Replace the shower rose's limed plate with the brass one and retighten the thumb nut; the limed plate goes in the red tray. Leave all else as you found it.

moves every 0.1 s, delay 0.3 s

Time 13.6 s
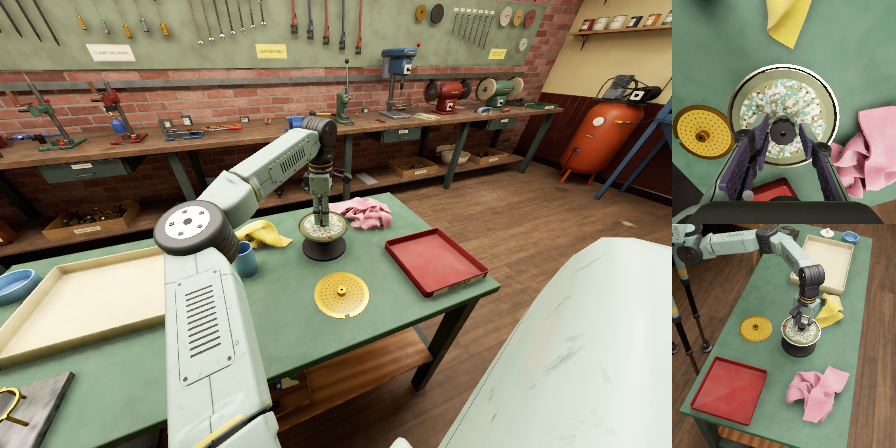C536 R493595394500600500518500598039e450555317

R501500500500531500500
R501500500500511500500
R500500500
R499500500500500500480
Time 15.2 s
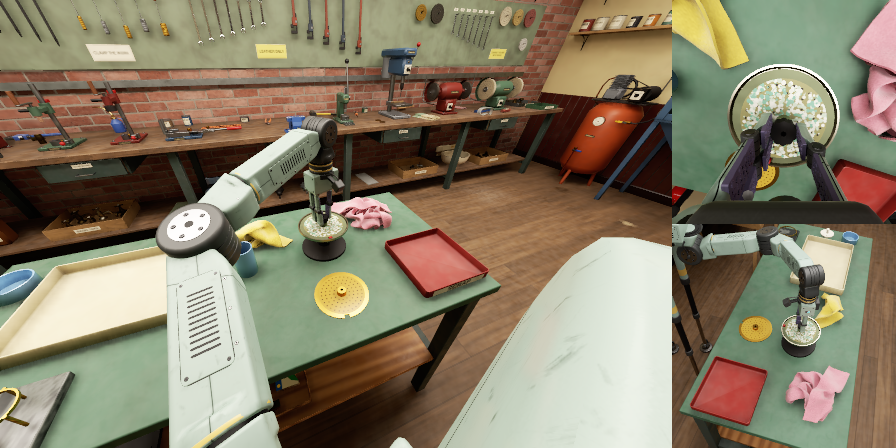C536 R493595394500600500568500573029e450556317

R500500500500444500500
R500500500500445500500
R500500500500445500500e500499500
R500500500500444500500
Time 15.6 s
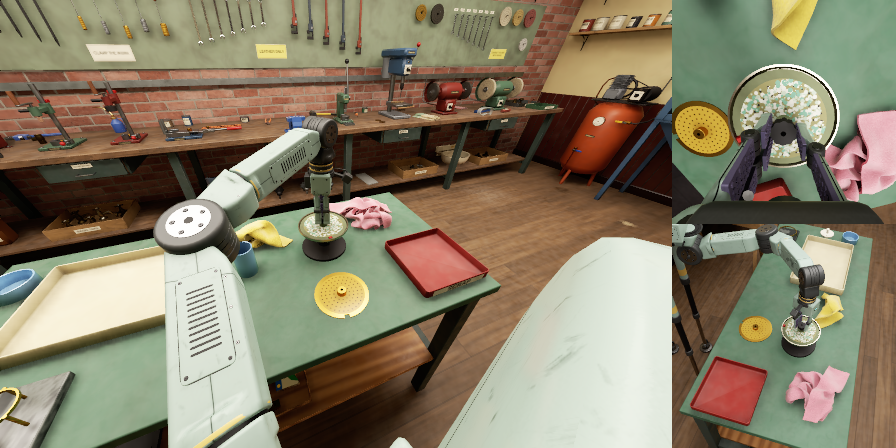C536 R493595394500600500492500600029e451554317

R500500500500446500500
R500500500500444500500
R500500500500445500500
R500500500500446500500
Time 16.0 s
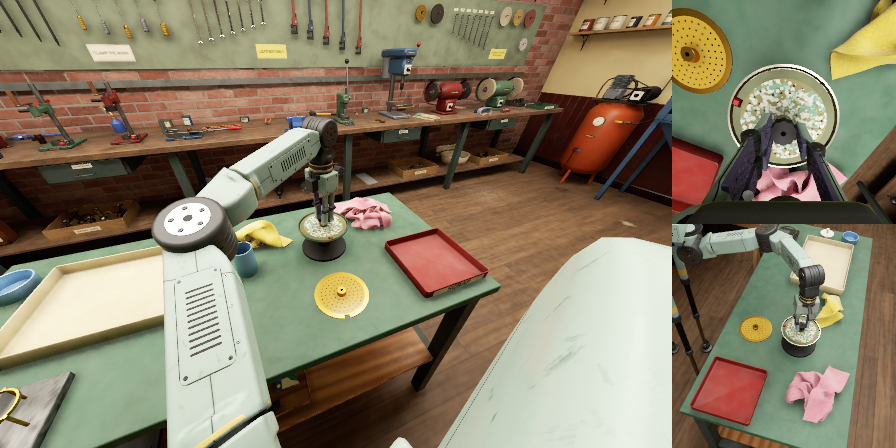C536 R493595394500600500421500561029e451553317

R500500500500444500500
R500500500500445500500
R500500500500444500500
R500500500500444500500
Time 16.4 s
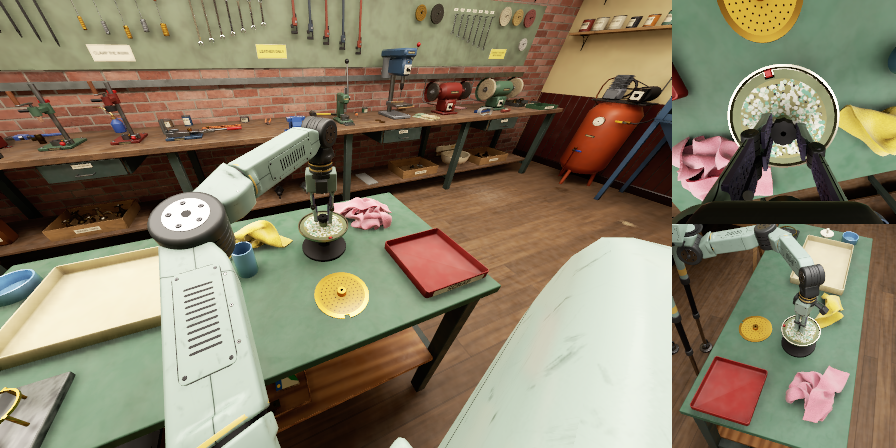C536 R493595394500600500402500482029e451550316

R500500500500446501500
R501500501500445501500
R501500501500444500500
R500500501500445500500
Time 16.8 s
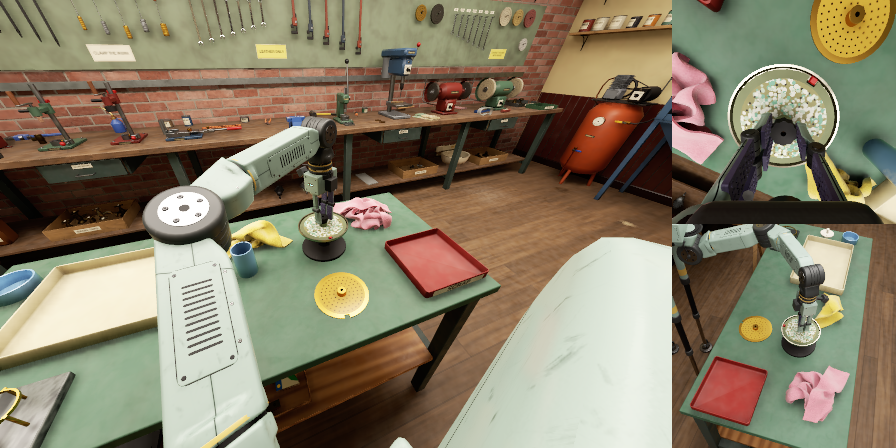C536 R493595394501600500448500415029e451547315

R500500501500445500500
R500500501500448500500
R500500501500468500500
R500500501500488500500
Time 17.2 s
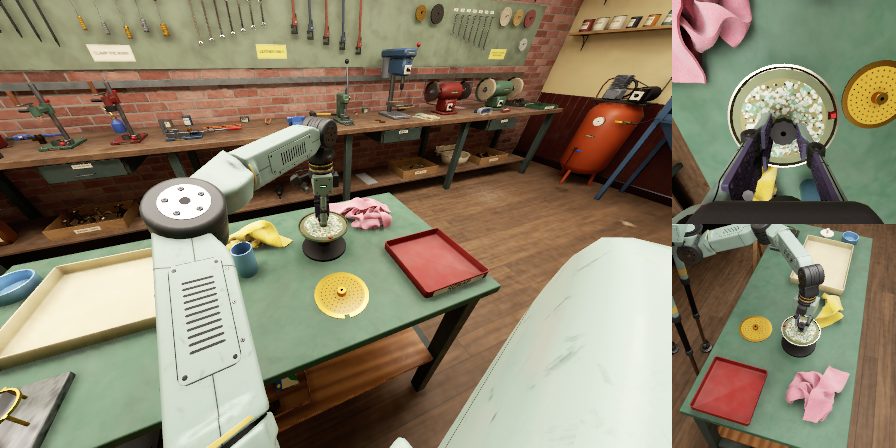C536 R493595394500600500528500404029e453543314

hold
hold
R500500501500501500510
R500500501500501500509
